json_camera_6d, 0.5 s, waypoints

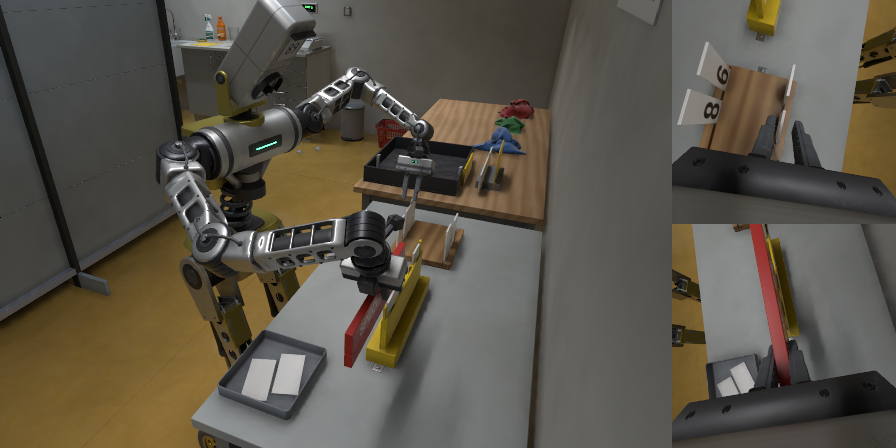R 86 133 909, 18 56 81, 92 19 -34, 14. L 232 -87 1464, -18 98 5, -92 -19 34, 24. Base. Camera 777, 1 -88 -47
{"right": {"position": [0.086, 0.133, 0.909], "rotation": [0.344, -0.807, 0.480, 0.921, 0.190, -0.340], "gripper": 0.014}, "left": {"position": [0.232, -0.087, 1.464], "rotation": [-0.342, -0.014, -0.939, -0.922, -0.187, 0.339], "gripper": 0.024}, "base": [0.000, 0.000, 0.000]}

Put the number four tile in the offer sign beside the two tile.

{"right": {"position": [0.086, 0.132, 0.909], "rotation": [0.344, -0.807, 0.480, 0.921, 0.190, -0.340], "gripper": 0.000}, "left": {"position": [0.239, -0.086, 1.485], "rotation": [-0.350, -0.016, -0.937, -0.919, -0.191, 0.346], "gripper": 0.024}, "base": [0.000, 0.000, 0.000]}
